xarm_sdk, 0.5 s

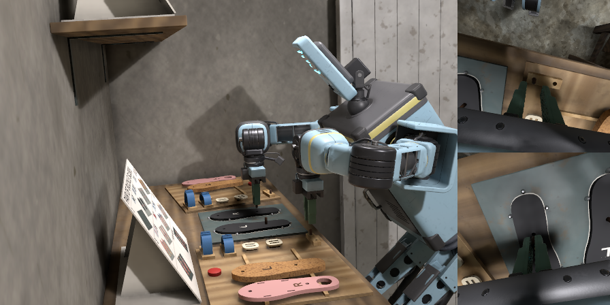R 467 -94 56, 0 0 -100, 0 100 0, 6. L 369 181 71, 0 0 -100, 0 100 0, 24. Base. Camera 793 1574 559, -14 -97 -19, -99 16 -6
right.set_servo_cartesian([467.4, -94.3, 55.5, -179.9, 0.1, -179.8])
right.set_gripper_position(48)
left.set_servo_cartesian([369.0, 181.2, 71.2, -180.0, 0.1, 180.0])
left.set_gripper_position(185)
base.move(0.0, 0.0, 0.0)

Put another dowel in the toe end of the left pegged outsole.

right.set_servo_cartesian([467.5, -94.3, 41.6, -179.9, 0.1, -179.7])
right.set_gripper_position(2)
left.set_servo_cartesian([367.9, 181.7, 36.0, -180.0, 0.1, 180.0])
base.move(-0.1, 0.0, 0.0)
